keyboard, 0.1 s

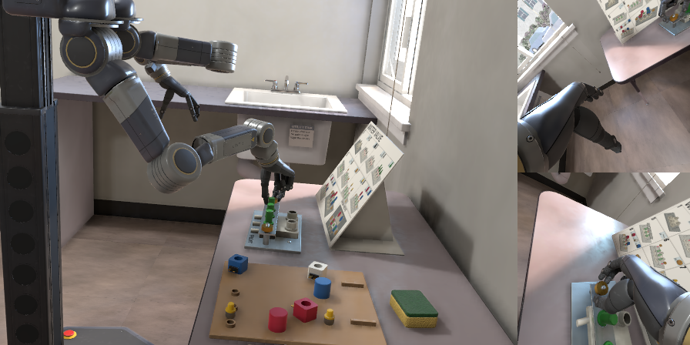R 75 495 1448, 0 100 0, 60 0 80, 31, tips 15 23 124, 23 70 125, 6 68 125, -10 40 66, -22 40 59. L -250 351 1809, 0 100 0, -99 0 -10, 96, tips 15 12 123, 21 -106 124, 4 -106 125, -13 -107 122, -28 -104 102. Base. Camera 556, 2 28 96, 100 -8 0

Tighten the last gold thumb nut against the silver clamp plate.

R> x6 index 0 -1 0 middle 0 1 0
